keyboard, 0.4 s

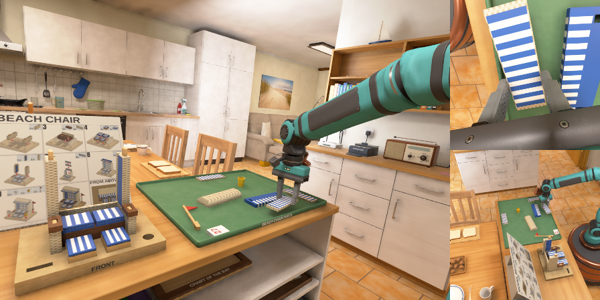R 235 290 768, 0 100 0, -74 0 68, 44. Base. Camera 1136, 2 18 98, 100 -9 0

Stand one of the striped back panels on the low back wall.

> a60 r46 s79 e2 x10
